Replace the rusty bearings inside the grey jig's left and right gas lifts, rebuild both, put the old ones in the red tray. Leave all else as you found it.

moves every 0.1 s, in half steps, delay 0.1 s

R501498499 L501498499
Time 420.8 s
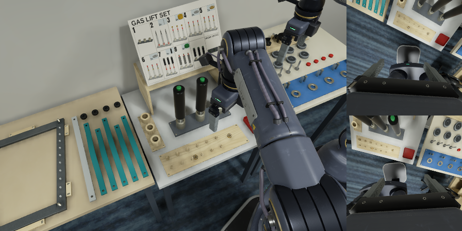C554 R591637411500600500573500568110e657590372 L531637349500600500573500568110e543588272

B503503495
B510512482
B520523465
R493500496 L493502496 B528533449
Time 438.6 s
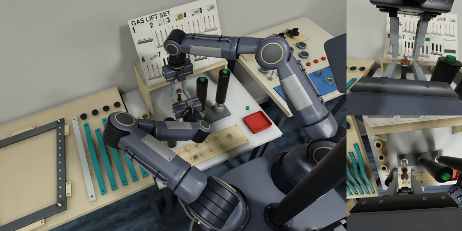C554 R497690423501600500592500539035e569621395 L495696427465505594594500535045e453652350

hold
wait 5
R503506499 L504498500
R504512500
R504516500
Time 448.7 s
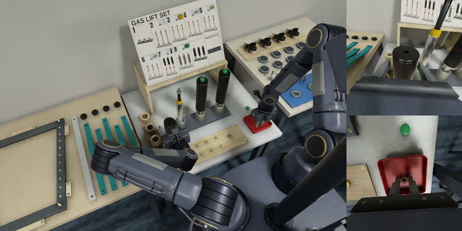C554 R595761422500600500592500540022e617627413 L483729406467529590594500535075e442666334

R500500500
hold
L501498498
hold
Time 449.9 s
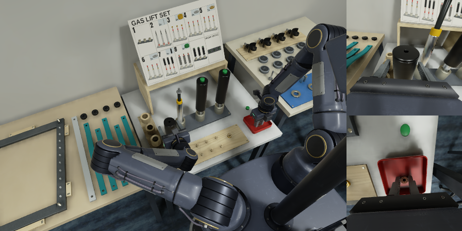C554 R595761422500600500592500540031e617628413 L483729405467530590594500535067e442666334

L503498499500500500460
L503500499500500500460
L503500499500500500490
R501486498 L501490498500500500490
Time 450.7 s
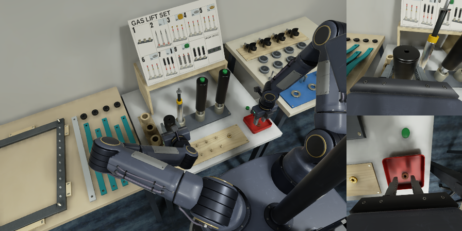C554 R592753421500600500593500537035e619621409 L483721405467530589594500535050e442658333

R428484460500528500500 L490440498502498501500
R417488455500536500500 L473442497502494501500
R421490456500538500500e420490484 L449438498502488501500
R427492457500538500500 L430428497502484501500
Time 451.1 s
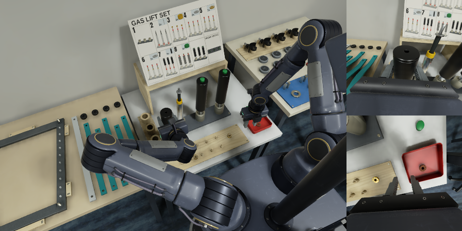C554 R576750413500600500599500514035e601618406 L477708405463530588592500539050e443644326

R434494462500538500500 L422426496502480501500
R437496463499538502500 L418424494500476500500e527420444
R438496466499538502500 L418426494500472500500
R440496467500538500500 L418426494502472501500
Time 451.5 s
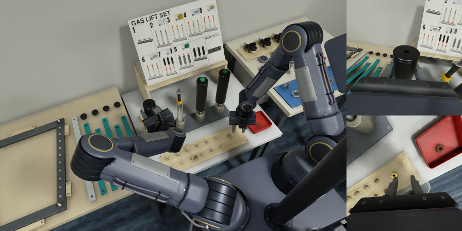C554 R562749405500600500599500486035e587617401 L460693405448530580584500554050e448626314

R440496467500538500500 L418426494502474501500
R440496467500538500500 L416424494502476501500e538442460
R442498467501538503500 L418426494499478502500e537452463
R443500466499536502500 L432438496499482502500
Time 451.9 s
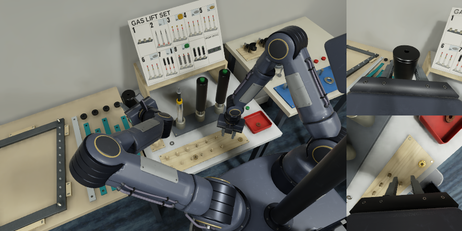C554 R549749398500600500591500459035e575616394 L442678404435530570573500568050e457613305

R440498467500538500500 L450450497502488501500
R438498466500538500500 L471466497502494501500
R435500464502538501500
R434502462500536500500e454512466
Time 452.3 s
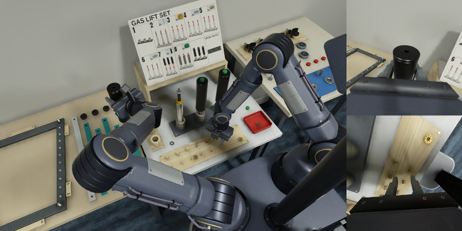C554 R535749391501600500576500435035e564617386 L434672403431529566569500572050e461609302

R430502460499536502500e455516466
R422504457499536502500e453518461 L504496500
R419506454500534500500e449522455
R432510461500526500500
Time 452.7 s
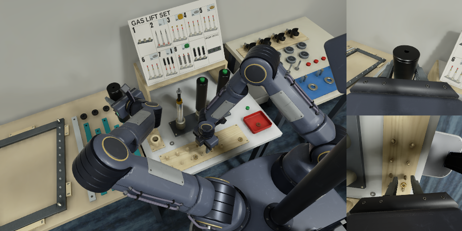C554 R519750382501600500557499418035e553621377 L434672403431529566569500572050e460609302

R458516476499516502500
R480516490
hold
R501500498502500501500
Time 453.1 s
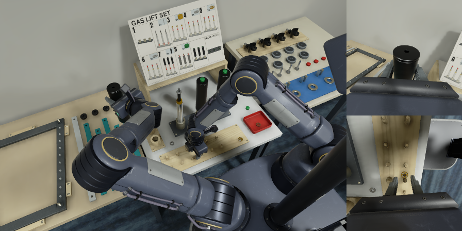C554 R513753379500600499550499414035e549625374 L434672403431529566569500572050e460609303

hold
hold
hold
L503496499
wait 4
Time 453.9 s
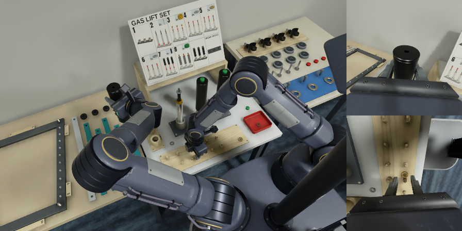C554 R513753379500600500550500414035e549625374 L434672403431529566569500572050e460609302

R504498500
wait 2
R503498499
hold
R503500499
R503514499
R505528498
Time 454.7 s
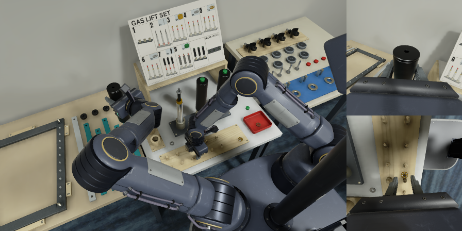C554 R513753379500600500550500414035e548625374 L434672403431529566569500572050e460609302

R505532498
R503526499
R502514501 L503496499500500500500
hold
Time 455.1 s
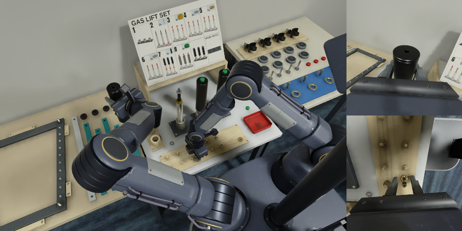C554 R514760379500600500550500414035e546630374 L434672403431529566569500572050e460609302

hold
R503498499500500500465
hold
hold
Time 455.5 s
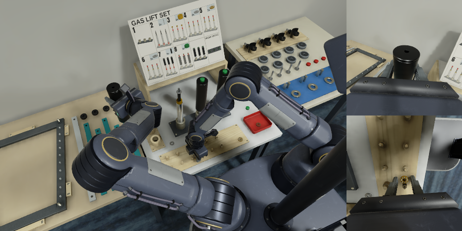C554 R514760379500600500550500414027e546630374 L434672403431529566569500572050e460609302

hold
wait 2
R501496498
R501474498
R502450501
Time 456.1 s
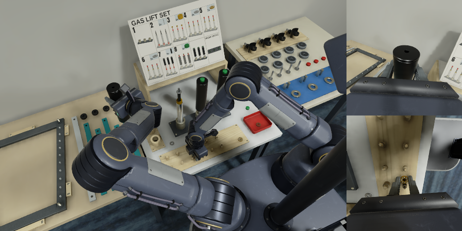C554 R514759379501600500550500414022e546628374 L434672404431529566569500572050e460609302

R499434508499492502500
R496426516500482500500
R494420526500474500500e548460524
R489414532500466500500
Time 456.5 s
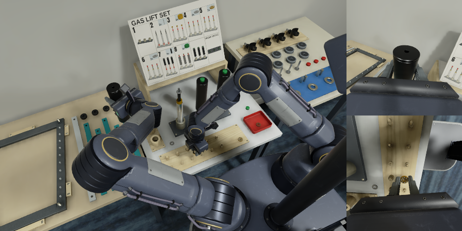C554 R513745381500600500558500418022e555618376 L434672403431529566569500572050e460609302

R491420533500462500500
R492428529500462500500
R490432529500464500500 L503496497
R491436527500464500500
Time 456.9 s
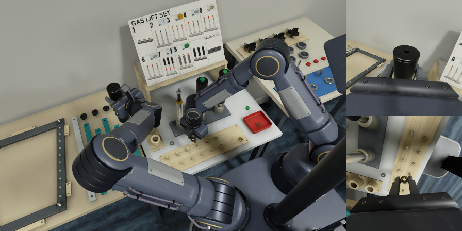C554 R510729388500600500578500437022e565612380 L434672403431529566569500572050e461609302

R491440527500462500500
R493442527500464500500
R491442527500464500500
R490444529500464500500
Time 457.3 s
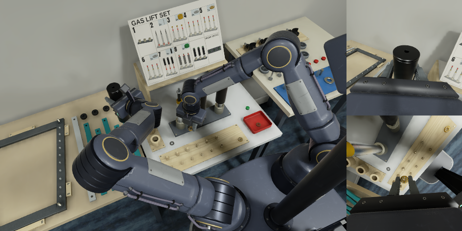C554 R508716394500600500592500460022e571610383 L434672403431529566569500572050e461609302

R492444529500464500500
R492444529500462500500
R490444530500462500500
R491444533500464500500
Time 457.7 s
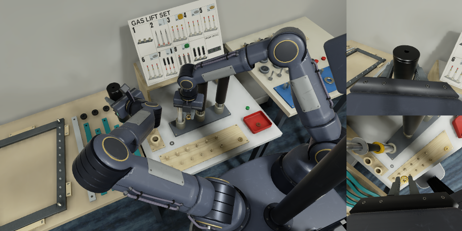C554 R505704401500600500599500487022e574610386 L434672403431529566569500572050e461609302

R489442537502464501500
R488442540502462501500
R484442545500462500500
R483440551500464500500
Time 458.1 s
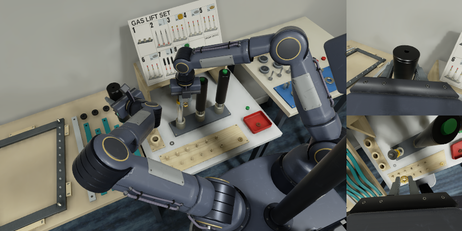C554 R502692409500600500599500514022e574611389 L434672403431529566569500572050e461609302

R481440557500466500500
R479446561500468500500
R486470544500480500500
R493494523502490501500
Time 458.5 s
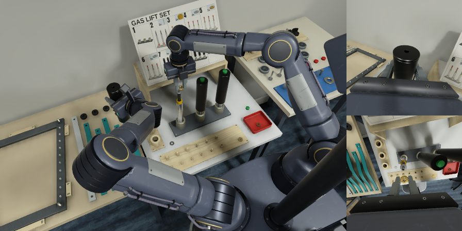C554 R497680421500600499593500537022e569617391 L434672403431529566569500572050e461609302

R499502508
hold
hold
hold
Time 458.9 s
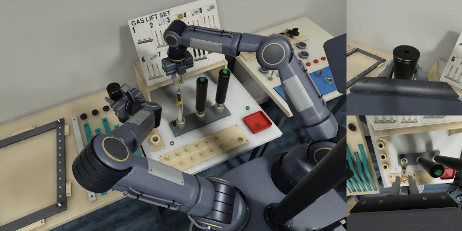C554 R497681423500600500592500540022e569618392 L434672403431529566569500572050e461609302

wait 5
R502516501
R502532501e498516514
R502536501
R503528499
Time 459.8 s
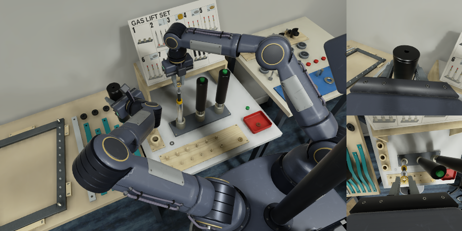C554 R497685424500600500592500540022e569620393 L434672403431529566569500572050e461609302

R503524499
R504524500
R504522500
R503518499
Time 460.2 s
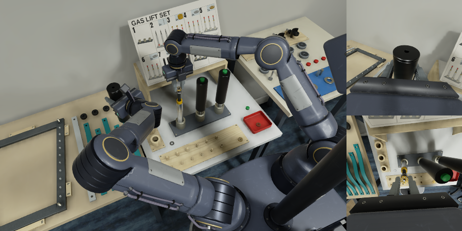C554 R497691424500600500592500540022e569621394 L434672403431529566569500572050e461609302

R503510499
hold
hold
R503502499500500500513
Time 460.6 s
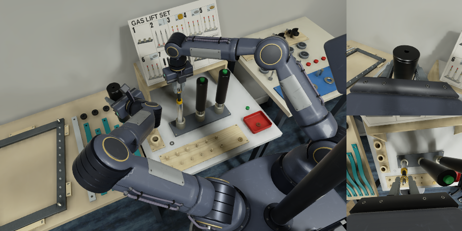C554 R496693424500600500592500540022e569622395 L434672403431529566569500572050e461609302

hold
hold
hold
hold
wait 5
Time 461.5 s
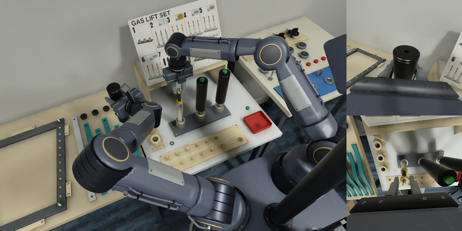C554 R496693424500600500592500540035e569622395 L434672403431529566569500572050e461609302

R503484497
R503462497
R506458485500502500500
R514476465500506500500
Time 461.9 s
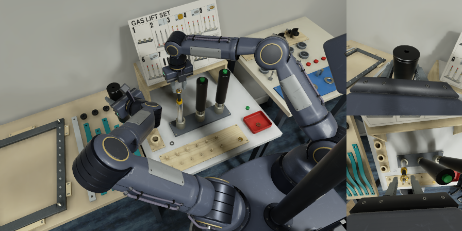C554 R497688424500600500592500539035e569620393 L434672403431529566569500572050e461609302

R515504448500512500500
R509532441500518500500
R497560445500524500500
R486584451500530500500
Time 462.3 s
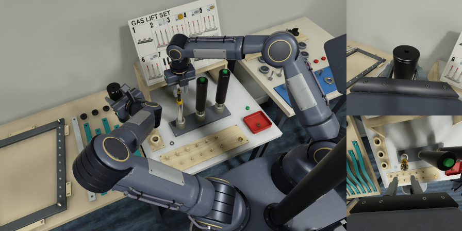C554 R498692413500600500596500530035e571615390 L434672403431529566569500572050e461609302

R482596460500534500500
R480602466500538500500
R478596474499538502500
R477598477499538502500e454550501
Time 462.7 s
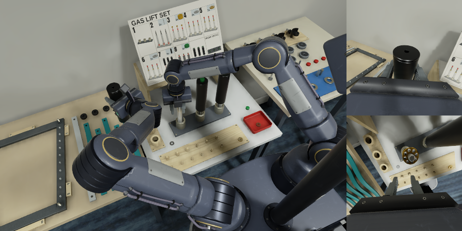C554 R494712405501600500600499504035e562622388 L434672403431529566569500572050e461609302

R477602482500538500500e454558501
R479604483500538500500
R478608485501536503500
R479604487501530503500
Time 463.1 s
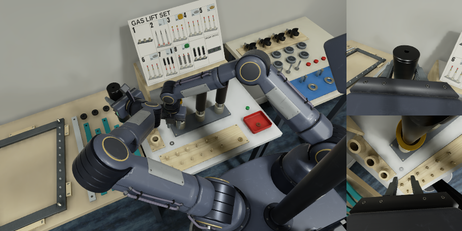C554 R488735401501600500597499476035e551635388 L434672403431529566569500572050e461609302

R485592489500522500500
R492570494500514500500
R499544497
R501516498501502503500
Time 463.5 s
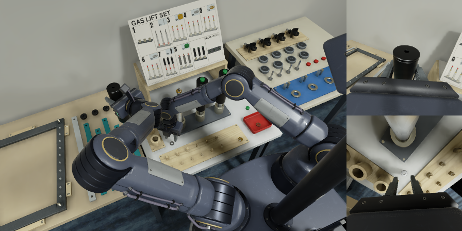C554 R485753399501600500592499462035e545647386 L434672403431529566569500572050e461609302

hold
hold
hold
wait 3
R504512500
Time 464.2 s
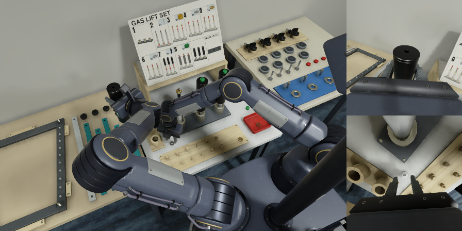C554 R485754399500600500592500462035e545646386 L434672403431529566569500572050e461609302

R504526500
R504528500
R504522502
R502518501
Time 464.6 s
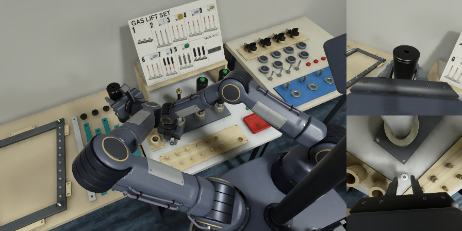C554 R485759399500600500592500462035e544650386 L434672403431529566569500572050e461609302

R503514499
R503508499
hold
hold
